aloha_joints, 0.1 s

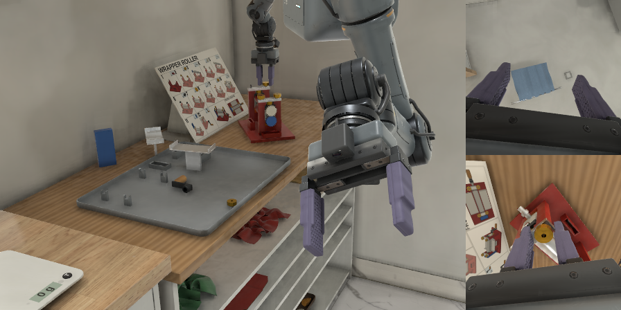R joints 78 106 -131 59 -43 28 -10, 30 -819 1014, 0 1 -100, -90 44 0, 33. L joints -20 0 66 134 0 -70 -10, 161 702 1208, 19 82 -54, -77 47 44, 94. Torso joints 625. Base. Camera 331 1212 1499, -8 -93 -35, -99 10 -4
[-0.346, -0.002, 1.156, 2.340, -0.004, -1.225, -0.170, 1.00, 1.359, 1.846, -2.290, 1.030, -0.750, 0.481, -0.174, 0.35, 0.625, 0.000, 0.000, 0.000]

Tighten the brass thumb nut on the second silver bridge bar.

[-0.335, -0.001, 1.165, 2.344, -0.015, -1.233, -0.172, 1.00, 1.230, 1.835, -2.229, 1.058, -0.683, 0.508, -0.583, 0.35, 0.622, 0.000, 0.000, 0.000]
